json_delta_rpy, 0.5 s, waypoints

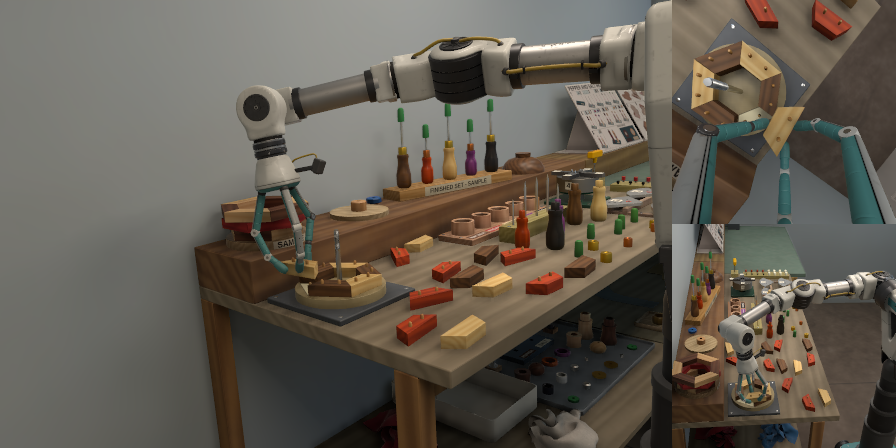R 647 68 95, -17 0 -99, -2 100 1, 36, tips 0 -31 199, 19 11 199, -17 11 199. Base. Camera -88 833 403, 62 -75 -22, -78 -62 -7

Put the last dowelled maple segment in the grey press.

{"arm": {"position": {"x": 30.5, "y": -50.6, "z": -13.7}, "rotation": {"roll": -0.2, "pitch": -0.2, "yaw": -37.7}, "grip": 0.12, "thumb": {"thumb_x": 0.0, "thumb_y": 9.4, "thumb_z": -1.4}, "index": {"index_x": 0.6, "index_y": -5.8, "index_z": -0.5}, "middle": {"middle_x": 0.2, "middle_y": -7.0, "middle_z": -0.8}}, "base": {"forward": 0.1, "left": 0.0, "turn_left": 0.0}}
